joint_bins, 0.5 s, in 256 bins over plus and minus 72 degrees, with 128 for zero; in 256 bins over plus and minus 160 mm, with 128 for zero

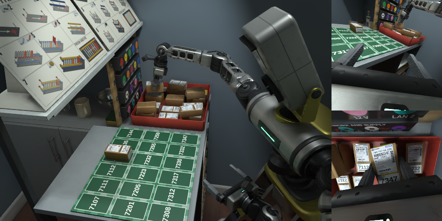R joints 58 95 -52 60 -85 81 -21, 334 -709 109, 28 -6 -96, -22 -98 0, 55. L joints 53 51 -109 142 -65 -30 -75, 243 -37 78, 33 -94 -1, -94 -33 0, 110. Torso joints 366. Base. Camera 546 568 783, -17 -82 -54, -97 23 -5

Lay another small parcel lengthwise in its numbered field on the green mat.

132 125 138 126 119 139 128 114 128 128 128 128 128 128 128 255 128 128 128 128
